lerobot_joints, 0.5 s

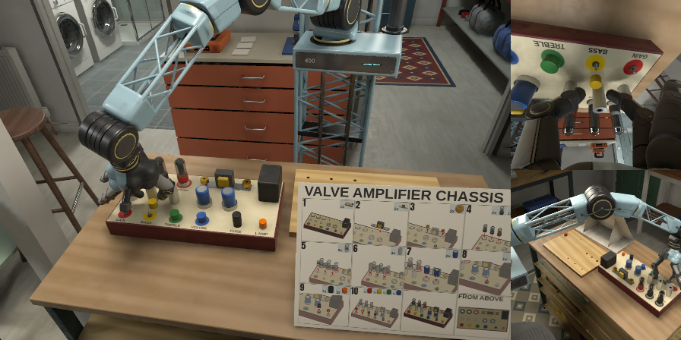R joints 19 68 -1 52 -16 80 62, 800 -359 105, -40 -17 -90, 26 -96 6, 36, tips 0 -31 176, 30 117 163, 0 29 178, -30 124 157. Torso joints 561. Base. Camera 1363 160 708, -74 -29 -61, -33 94 -5
{"j1.pos": 18.6, "j2.pos": 67.9, "j3.pos": -1.4, "j4.pos": 51.9, "j5.pos": -16.5, "j6.pos": 80.0, "j7.pos": 62.2, "grip.pos": 24, "thumb_x.pos": 0.0, "thumb_y.pos": -30.6, "thumb_z.pos": 175.7, "index_x.pos": 30.3, "index_y.pos": 117.5, "index_z.pos": 163.3, "middle_x.pos": 0.0, "middle_y.pos": 28.6, "middle_z.pos": 178.3, "ring_x.pos": -30.3, "ring_y.pos": 124.5, "ring_z.pos": 157.1, "t1.pos": 560.6, "forward.pos": 0.0, "left.pos": 0.0, "turn_left.pos": 0.0}

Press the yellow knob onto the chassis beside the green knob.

{"j1.pos": 18.5, "j2.pos": 68.5, "j3.pos": -1.5, "j4.pos": 51.8, "j5.pos": -16.4, "j6.pos": 79.3, "j7.pos": 62.4, "grip.pos": 16, "thumb_x.pos": 0.0, "thumb_y.pos": -26.6, "thumb_z.pos": 174.7, "index_x.pos": 30.3, "index_y.pos": 124.1, "index_z.pos": 157.3, "middle_x.pos": 0.0, "middle_y.pos": 22.9, "middle_z.pos": 177.1, "ring_x.pos": -30.3, "ring_y.pos": 123.4, "ring_z.pos": 157.6, "t1.pos": 560.6, "forward.pos": 0.0, "left.pos": 0.0, "turn_left.pos": 0.0}
